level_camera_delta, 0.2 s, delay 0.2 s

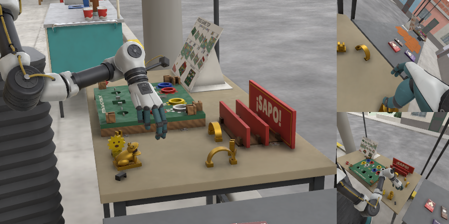R -62 493 1339, 0 100 1, 45 0 -89, 69, tips 15 5 124, 24 89 126, 7 89 125, -10 40 66, -22 39 60. Base. Camera 600, -1 31 95, 100 4 0

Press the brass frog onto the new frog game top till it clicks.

R500499502500500500500t500500500i500500500m500500500r500500500l501500500 B500497493
